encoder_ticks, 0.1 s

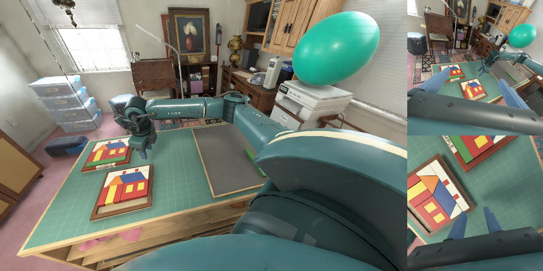R joints 81 37 -82 93 -106 84 14, 534 -154 957, 19 3 -98, 65 -75 10, 39. L joints 50 40 -1 111 -83 86 -10, 466 192 1246, 42 -85 -33, -88 -46 8, 110. Torso joints 416. Base. Head -43 39. Camera 92 -58 1356, 57 -53 -63, -68 -73 0
2964,2464,1112,3104,845,3009,2209,39,2616,2503,2038,3310,1101,3023,1934,110,416,0,0,2048,1558,2491

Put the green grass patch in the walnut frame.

2943,2574,1121,3216,786,2972,2309,39,2616,2504,2038,3311,1101,3023,1935,110,416,0,0,2048,1558,2491
